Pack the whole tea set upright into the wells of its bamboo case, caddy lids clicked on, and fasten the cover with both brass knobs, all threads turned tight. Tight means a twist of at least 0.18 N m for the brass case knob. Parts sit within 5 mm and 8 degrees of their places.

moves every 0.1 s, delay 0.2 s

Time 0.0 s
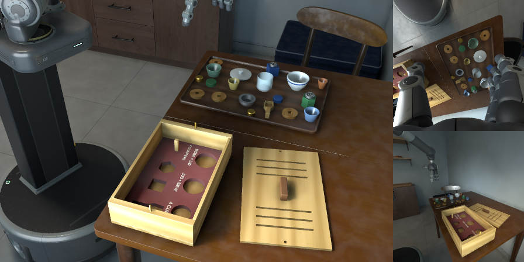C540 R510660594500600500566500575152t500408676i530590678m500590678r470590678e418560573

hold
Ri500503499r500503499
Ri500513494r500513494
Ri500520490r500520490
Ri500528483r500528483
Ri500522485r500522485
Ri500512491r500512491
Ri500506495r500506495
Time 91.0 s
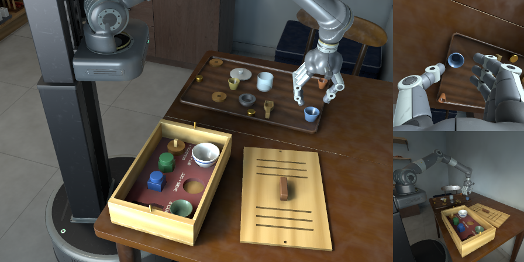C540 R600711544496600500401496510063t500456675i530541678m500542678r470541678e519601578

hold
hold
hold
hold
R501507500t500501500i500499500r500499500
R501514500t500505500i500497500m500498500r500498500
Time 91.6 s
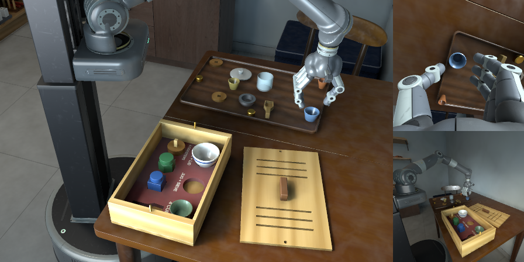C540 R601714545497600500401497510063t500456675i530541678m500542678r470541678e520603579

R500518500t500502500i500499500m500499500r500499500
R500517500t500506500i500497500m500496500r500497500
R500515499t500499500i500501500m500499500r500500501
R501512499i500501500
R500508499500500500500i500501500r500501500
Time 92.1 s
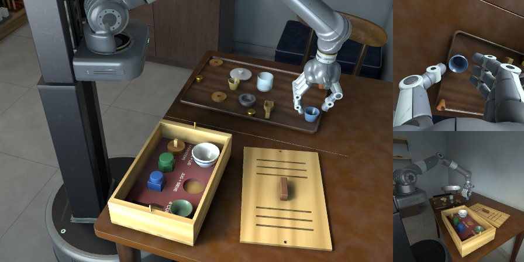C540 R601721545497600500401497510059t500459675i530540678m500541678r470540678e522607579

R500505500
R500502500
hold
hold
R500500500
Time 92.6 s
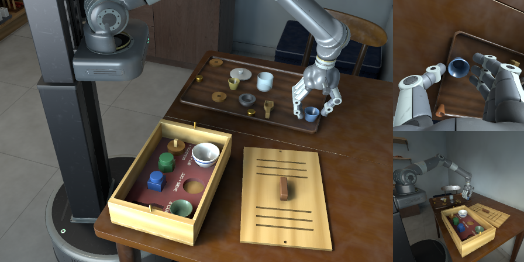C540 R601725545496600500401496510059t500458675i530540678m500540678r470540678e523610578

Rt500504500i500496500m500496500r500496500
Ri500495500r500495500
Rm500495500r500495500
Rt500504500i500495500m500495500r500495500
Rt500504500i500495500m500495500r500496500
Rt500504500
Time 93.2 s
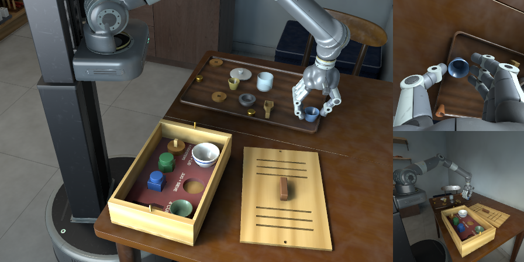C540 R601725544497600500401497510052t500461675i530536678m500536678r470535678e523610578

Rt500501500i500499500m500499500r500499500
Rt500505499i500499499m500498499r500498499
Rt500509498i500497499m500495499r500496499
Rt500510498i500496499m500494499r500496499
R499498499t500510498i500495500m500492499r500495500
R495491496500501500500t500509498m500490498
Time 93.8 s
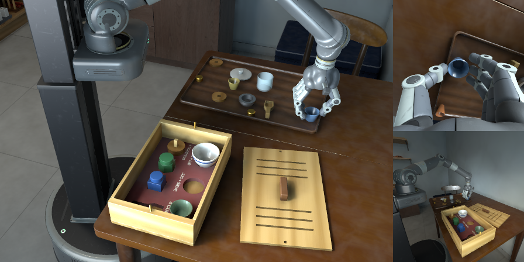C540 R601725544497600500401497510046t500465675i530531677m500534678r470531677e523610578

R490484490500503500500i500497500m500488498r500496500
R478481478500506500500t500506499m500490498r500498500
R468482467500509500500t500504500i500501500m500492499r500501500
R461484460500511500500t500502500
R458487457500512500500t500502500i500503501m500493499r500503501
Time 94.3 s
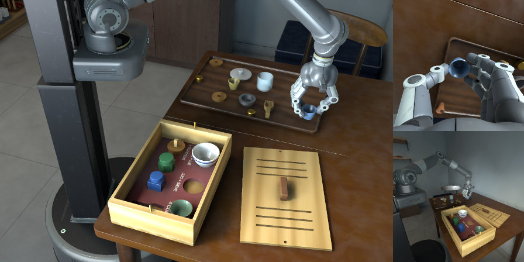C540 R596719539497600500401497515045t500467675i530526677m500535679r470525677e521603578

R457489457500512501500t500501500m500494499
R456490457500512501500
R457490457500512500500t500501500r500502500
R457490456500512500500i500501500m500495499
R457490457500512501500e491485479
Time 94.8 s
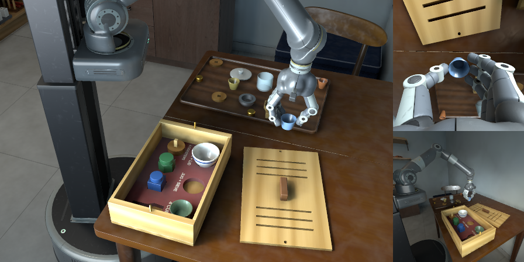C540 R574712516498600501407497536046t500465676i530528678m500535679r470528678e514589571

R457491456499512501500t500501500i500501500e491487478
R457490456499512501500i500501500
R457490457500512501500
R457490457500512500500
R457490457500512500500
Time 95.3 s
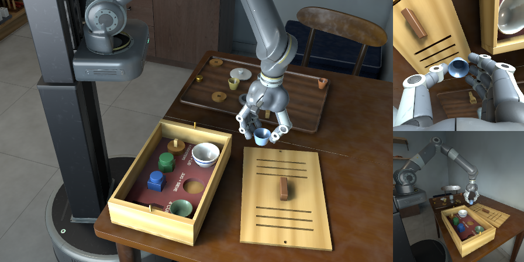C540 R550707492498600501418498557047t500464676i530529678m500534679r470529678e509581560

R457490457500512500500
R457491457499512501500
R457490457499512501500
R457490457500512500500
R458492457500512500500
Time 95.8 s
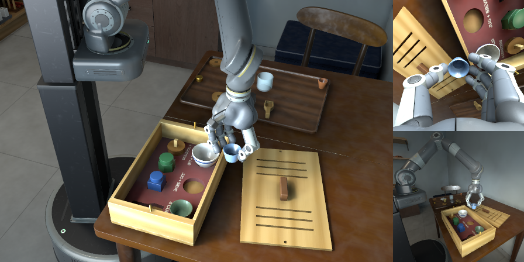C540 R526702468499600502433498574047t500464676i530530678m500534679r470529678e505578546

R458494458499512500500
R463500462499510500500
R467507468500509500500
R475516474500507501500
R482522482499505501500
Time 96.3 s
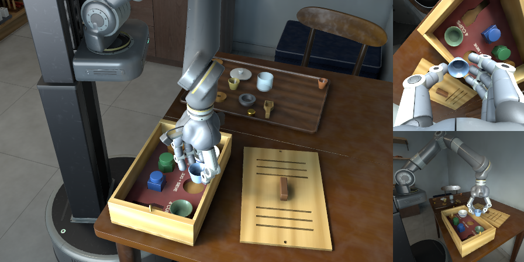C540 R504698444499600502451498587047t500464676i530530678m500534679r470529678e503580529

R490523490499503500500
R494520495
R497516498
R499510500
R500505501
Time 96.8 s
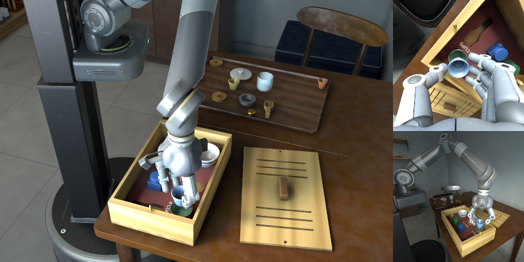C540 R495709435499600502459498591047t500464676i530530678m500534679r470529678e504588518

hold
hold
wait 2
R500501499
R500502499499501500500
R500504499
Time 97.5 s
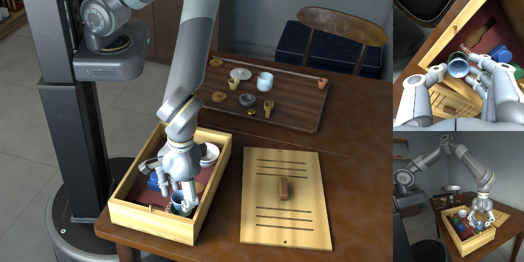C540 R495712435499600502459498591047t500464676i530530678m500534679r470529678e505590517

R500506500e498500496
R500509500e499502495
R500511500
R500511500
R500509500
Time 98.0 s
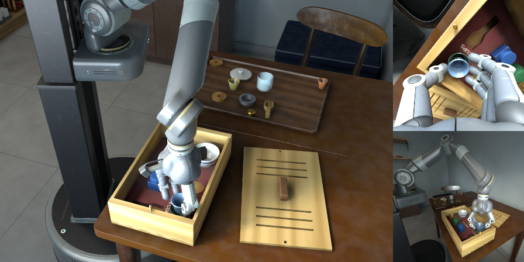C540 R495715435499600501459499591047t500464676i530530678m500534679r470529678e505590515

R500507501
R500505501
hold
hold
Rm500497500
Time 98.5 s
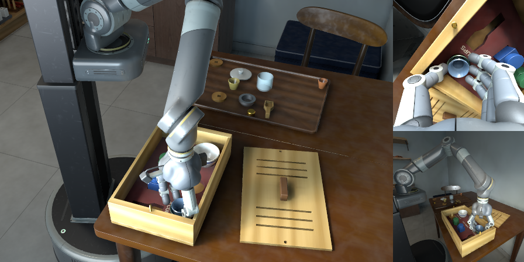C540 R495720435499600501459499591047t500464676i530530678m500534678r470529678e506593514

R500501500t500501500m500499500
Rt500499500i500501500m500501500r500501500
Rt500497500i500503500m500502500r500503500
Rt500496500i500504500m500503500r500504500
Rt500495500i500505500m500504500r500505500
Ri500503500m500504500r500503500
Rt500496500m500501500
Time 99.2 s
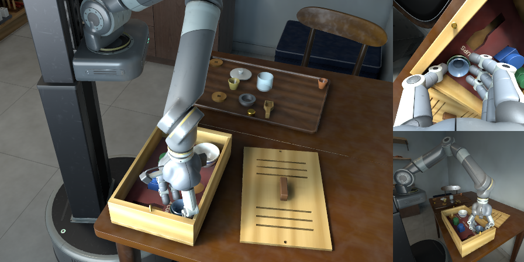C540 R495720435499600501459499591051t500462676i530532678m500536679r470532678e506593514

R501498499
R501489500t500497500
R502477503500499500500t500497500
R503464512501496500500t500500499i500502500r500502500
R506457522501494500500t500502500m500499500r500503500
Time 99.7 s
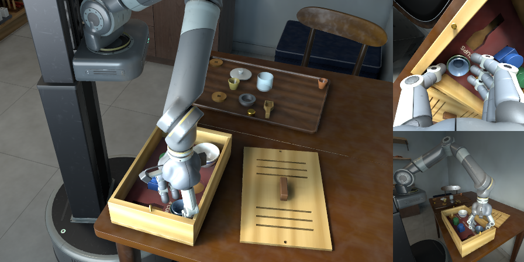C540 R495718435499600501460499591057t500458676i530535678m500538679r470534678e505592515

R510463536500490500500t500503500
R514474549500487501500
R517487557501485501500t500502500
R518497559501483501500
R517502560501483501500
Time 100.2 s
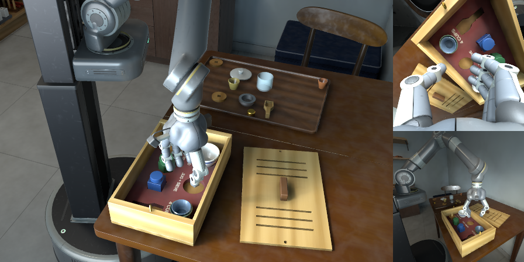C540 R499699450499600500446500584055t500459676i530537678m500538679r470537678e500576533

R517503561501484500500e482481535
R517503560501484500500e480482532
R517503559501484501500e481486531
R518503559501483501500
R518503560501484500500
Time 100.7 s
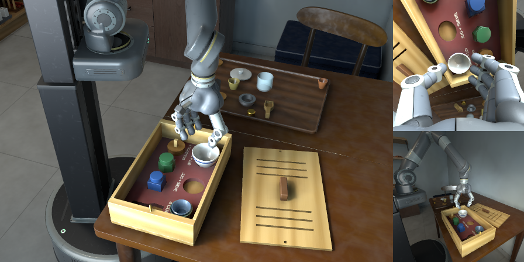C540 R508699483499600500423499564054t500460676i530537678m500538679r470537678e490564554

R517503560501484500500
R517503559501484501500
R517503559501484501500
R517503560501484500500
R517502559501484500500
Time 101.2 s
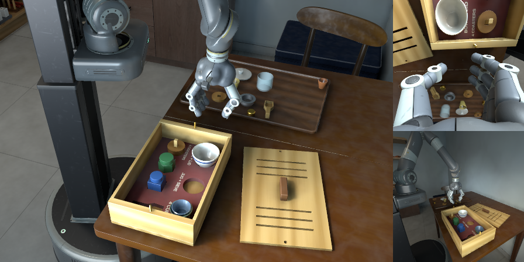C540 R518701516498600500407498537054t500460676i530537678m500538679r470537678e480559570

R517503559501483500500
R518503559501483500500
R518503559501484500500
R517503559501484500500e496504518
R517504559501484500500e498506518
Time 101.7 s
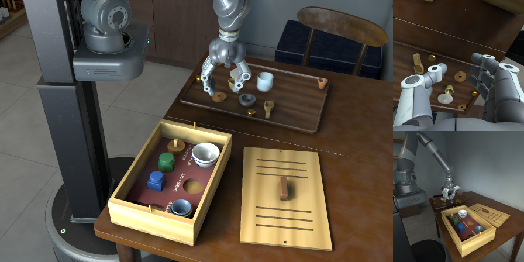C540 R527703549497600499400497506054t500460676i530537678m500538679r470537678e473559583

R516507556501485500500e501509520
R515510552501486500500e505511520
R512514541501489500500e509512518
R508517528501492500500e511512514
R505516516501495499500e510510509
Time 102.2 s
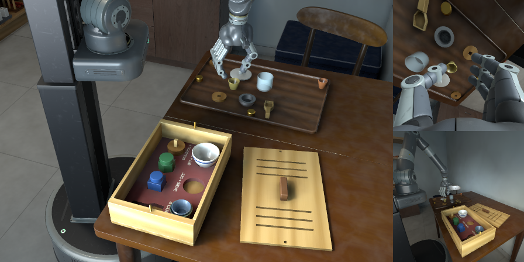C540 R536706581496600499403496476054t500460676i530537678m500538679r470537678e473564595

R502513506e508507504
R500507501e505503500
R500502499500500500500
hold
hold
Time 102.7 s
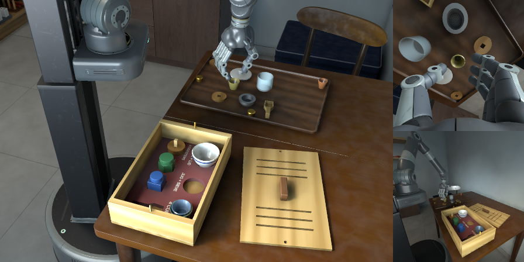C540 R538714590497600499405497468054t500460676i530537678m500538679r470537678e478569600

hold
R500507500t500502500i500499500m500498500r500499500
R500514501
R500517501t500501500
R500517500
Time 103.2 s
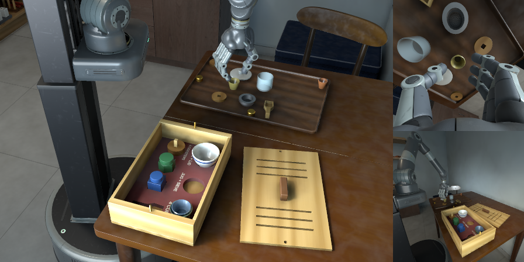C540 R538716590497600499405496468053t500461676i530537678m500537679r470537678e479569600

R500514500
R500512500
R500508500
R500505499
R500503500
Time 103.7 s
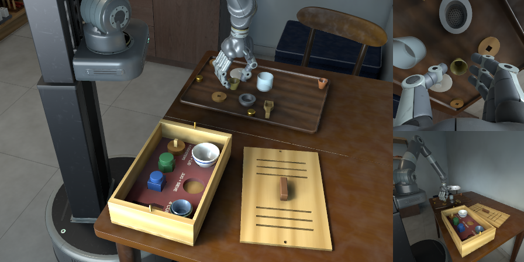C540 R538724590496600499405496468051t500462676i530536678m500536679r470536678e484574603

R499501500
hold
hold
Rt500505500i500496500m500495500r500496500
Rt500506500i500495500m500494500r500495500
Ri500495500m500494500r500495500
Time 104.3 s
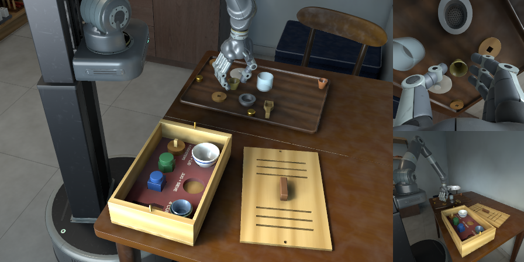C540 R538725590497600499405496468051t500462676i530536678m500536679r470536678e485575603

Rt500506500i500495500m500495500r500495500
Rt500501500i500499500m500499500r500499500
Rt500505499i500498500m500497499r500499500
Rt500509497i500497499m500494498r500497499
Rt500512497i500495499m500492498r500495499
R500498500t500510497r500496499
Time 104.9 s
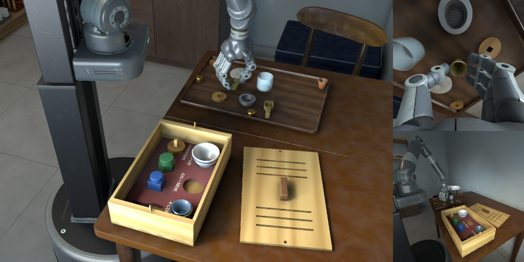C540 R538725590497600499405496468039t500468676i530530678m500530679r470530678e485575603

R500489499t500510497i500496499m500489497r500496499
R499478496500501500500i500497499m500488497
R496467486500504500500t500507499m500490498r500498500
R492461474500507500500t500506499i500500501
R489467460500510500500t500505499i500501501m500491498r500501501
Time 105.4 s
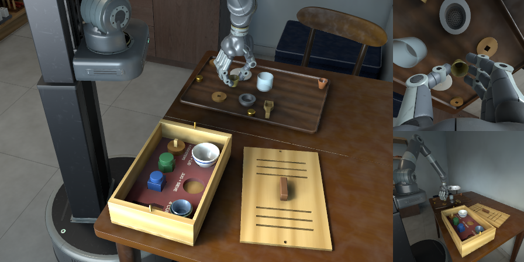C540 R538720589497600499405497469036t500472675i530524677m500531679r470525677e482572601

R486477449500513500500t500503499
R484487443500514501500t500502499i500502500m500492498r500503500
R483493441500515501500t500501499m500493498r500503500
R483497441499515500500t500501500i500503501m500494499
R483498440499515500500t500503499i500501500m500492498r500501500
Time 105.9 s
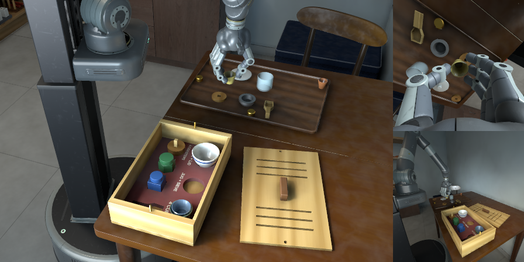C540 R531705566497600500401497488037t500471676i530525677m500531679r470525677e473561588

R483497440499515500500t500507499i500499500m500491498r500498500
R483497441499515500500t500511498i500496499m500490498r500496500e508499476
R482497442499515500500t500511497
R482497441499515500500t500509498
R483497441500515500500t500505499i500501500m500491498r500501500
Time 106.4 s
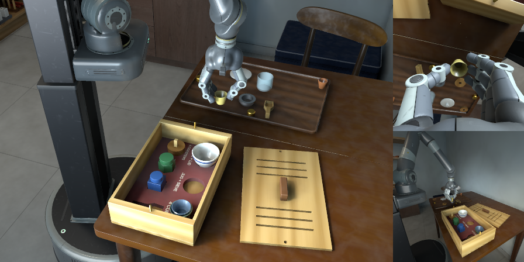C540 R522703533498600501402498517037t500471676i530525678m500530679r470526677e476558575

R484497441500515501500t500503499r500502500
R484497441499515501500t500502499i500503500m500492498r500503500
R483497441499515500500t500501499m500493498
R482497441499515500500t500501500i500502501r500502501
R483497441499515500500t500503500m500493499
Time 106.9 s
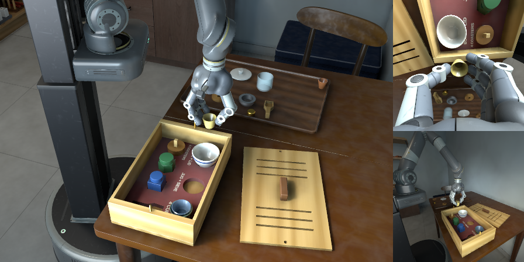C540 R513701501497600502411497545037t500471676i530525677m500531679r470526677e486562562

R484497441499515500500t500506499i500499500m500491498r500499500
R483497441499515500500t500508498i500498499r500498499e513515463
R482497442499514500500t500506498m500493498
R483498444499514499500t500504499i500501500r500501500
R486502450499513499500m500494499
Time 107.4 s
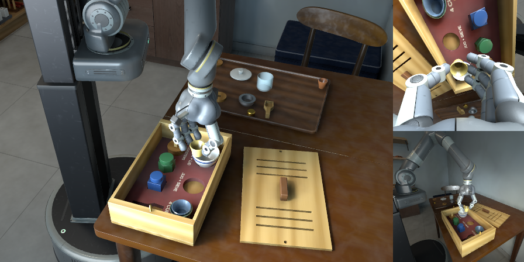C540 R504700468498600502427497569037t500470676i530526677m500530679r470527678e496570543

R487506455499512500500t500502500
R489511463499510500500
R492515471499507500500t500503499
R494517481499504500500
R497517489499503499500t500503499
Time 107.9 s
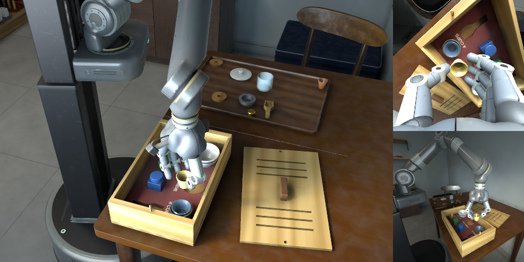C540 R496702441499600502446497584038t500469676i530526677m500530679r470527677e501581524

R499514495
R499510498t500504499m500493498
hold
R500501501t500505499
hold
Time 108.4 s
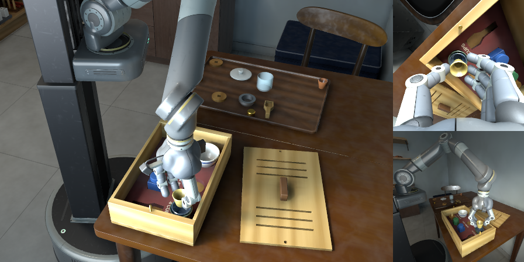C540 R495710435499600502450498586037t500469676i530526677m500530679r470527677e503588516

Ri500499500r500499500
hold
hold
R501501499501503501500
R501502498502505502500t500504499i500501500m500494498r500501500
R500505498502504501500t500503499
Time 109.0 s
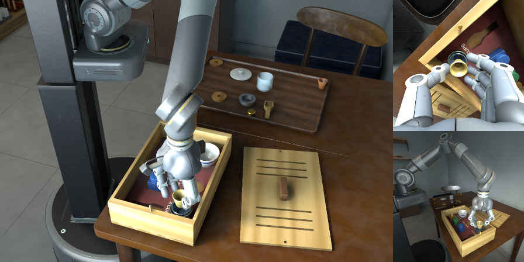C540 R495711435499600502450498586037t500469676i530526677m500530679r470526677e503588517

R500506499m500495499
R500508500m500494499
R500511501t500506499i500499500m500493499r500499500
R500512500t500507498i500498500m500492498r500498500
R499510500
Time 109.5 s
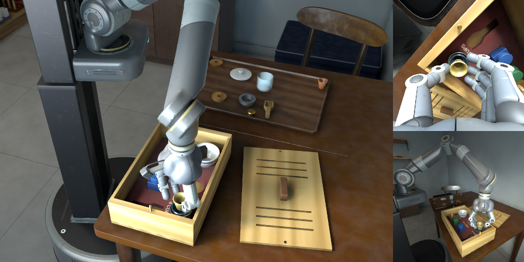C540 R495714435498600504454496589038t500469676i530526677m500530679r470527677e505591515

R500507500t500506499i500499500m500493498r500499500
R500505500t500504499i500501500r500501500
Rt500503499m500494498
R500501501t500501500i500503501m500495500r500503501
hold
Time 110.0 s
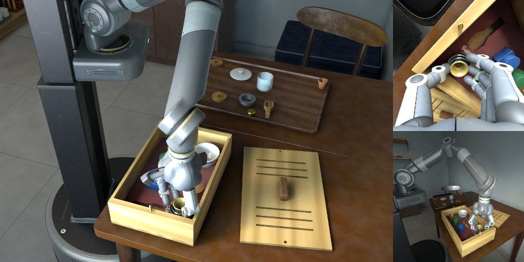C540 R495718434498600504455496589037t500470676i530525677m500530679r470526677e506594513

Rt500503499i500501500m500494499r500501500
Ri500499500m500495499r500499500
Rt500501500i500499500m500499500r500499500
Rt500499500i500501500m500501500r500501500
Rt500498500i500503500m500503500r500503500
Rt500496500i500504500m500504500r500504500
Rt500496500i500504500m500504500r500504500
Rt500496500i500503500r500503500
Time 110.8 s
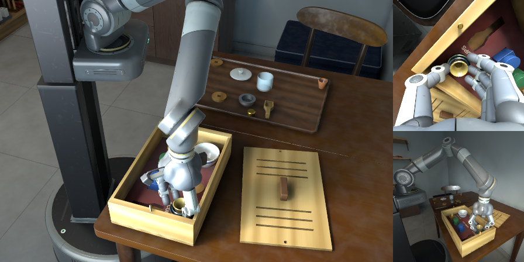C540 R495719435498600504455496589040t500469676i530528678m500532679r470528678e506594513

Rm500501500
R500499500t500497500
R501490501t500497500
R504479503500499500500
R511469512500497500500t500499500i500501500m500499499
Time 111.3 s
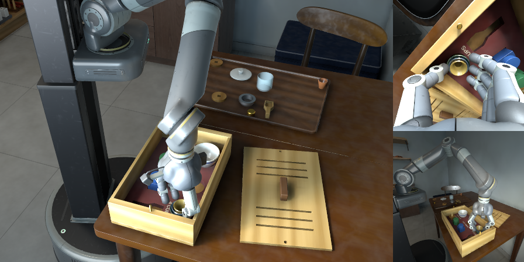C540 R495718435498600504455496589048t500465676i530532678m500536679r470532678e506594513

R518465523500495500500t500501500m500498499
R528472535500492500500
R535483543500490501500i500501500e499479540
R538493546500489501500e501485538
R538499547501489500500
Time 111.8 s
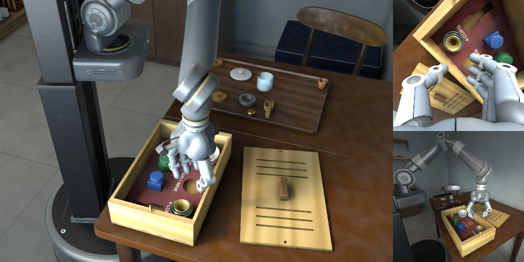C540 R505703447498600503446497584047t500464676i530532678m500534678r470533678e504583526

R539501547501489500500m500499500
R539502547500489500500
R538502547500489500500
R538501547501489500500
R538501547501490500500
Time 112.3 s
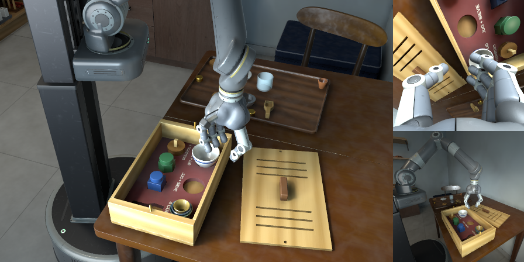C540 R526703473497600502429497571046t500464676i530533678m500533678r470533678e505577547

R539502547500489500500
R538502547500489500500
R538501547501489500500
R538501546501489500500
R539502546500489499500e501505520
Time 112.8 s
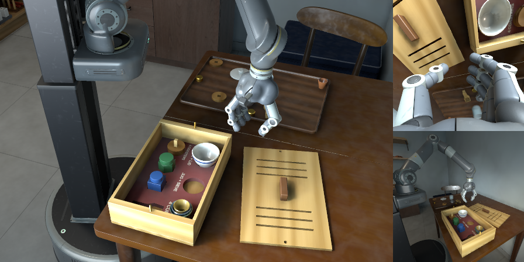C540 R547703499496600502416496555046t500464676i530533678m500533678r470533678e505577564

R539502547500489499500e501506519
R538501546500490500500
R538501547501489500500
R538502547501489499500
R538502547500489499500
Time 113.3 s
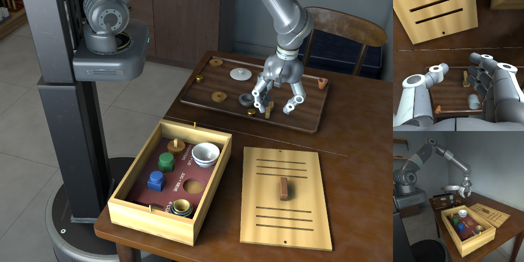C540 R568704525496600501407496536046t500464676i530533678m500533678r470533678e506581577

R538501546500489499500
R539501547500489500500
R538502546500489500500
R538502547501489499500
R538501546501490499500
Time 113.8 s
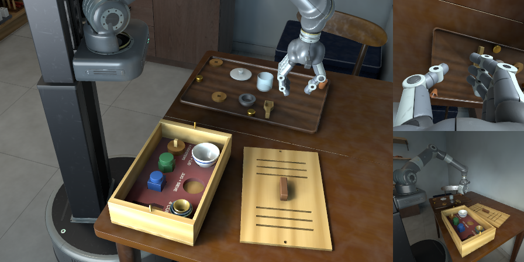C540 R589705552495600500401496515046t500464676i530533678m500533678r470533678e510590586

R538501546500489499500
R538503546500489499500
R535505542501490499500
R532507537501491499500
R526510531501493499500
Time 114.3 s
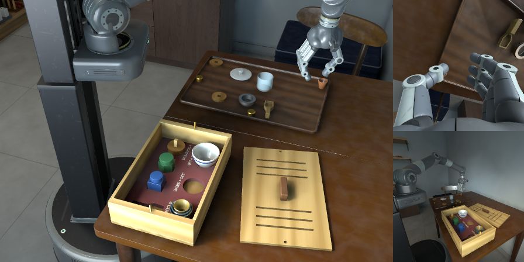C540 R609706578496600499400496495046t500464676i530533678m500533678r470533678e518606590

R521514525501494499500
R514514516
R507512506500499499500
R502507501
hold
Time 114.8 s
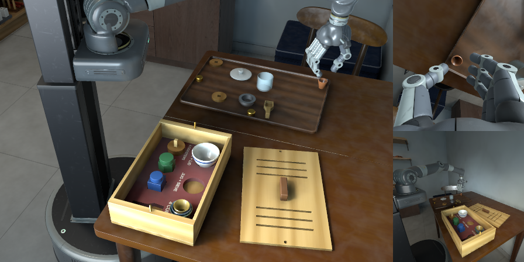C540 R620712592496600499401496484046t500464676i530533678m500533678r470533678e526626587

hold
hold
hold
R501507500t500501500i500499500m500499500
R501514500
